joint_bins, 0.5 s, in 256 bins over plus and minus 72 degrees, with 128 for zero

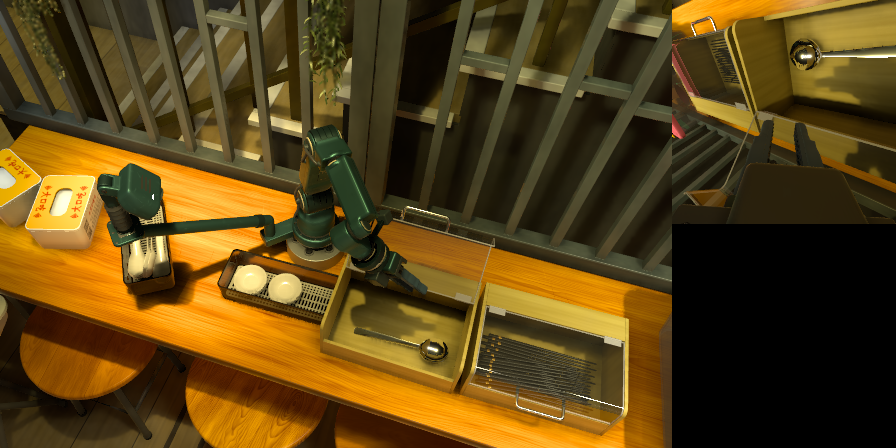R joints 6 8 93 39 68 38, 305 75 207, 28 56 -78, -74 -39 -55, 22. Camera 760 -360 1242, -52 28 -81, 46 89 2

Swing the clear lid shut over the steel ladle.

103 109 99 106 151 83 70
